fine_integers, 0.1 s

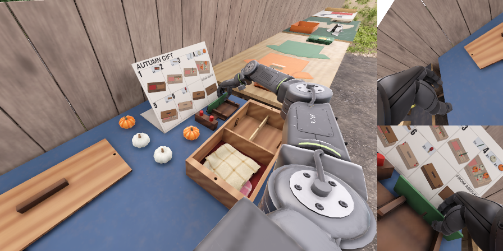R 523 -630 50, 10 2 -100, 97 21 10, 15, tips 13 27 104, 18 55 105, 4 55 105, -10 54 102, -23 56 92. L 282 457 192, 0 0 -100, -92 -40 0, 44, tips 13 -11 105, 17 -67 105, 3 -68 105, -11 -68 102, -24 -70 92. Base. Head -40 43. Camera 115 -54 488, 56 -47 -68, -64 -76 0
52253,-62982,4962,19305,23941,1145,1543,1306,2674,10382,1780,5463,10475,354,5490,10495,-1036,5421,10215,-2316,5601,9191,28236,45713,19202,-26230,17269,35,4432,1272,-1082,10453,1750,-6737,10540,301,-6811,10523,-1070,-6798,10199,-2363,-6995,9208,0,0,0,-7009,7489

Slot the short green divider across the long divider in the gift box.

52253,-62985,4961,19304,23940,1147,1409,1367,3058,10270,1779,5252,10428,352,5443,10482,-1036,5276,10211,-2261,5449,9191,28219,45708,19210,-26238,17274,21,4456,1282,-1063,10453,1745,-6716,10541,305,-6783,10524,-1068,-6814,10200,-2353,-6995,9208,-14,-13,0,-7004,7490
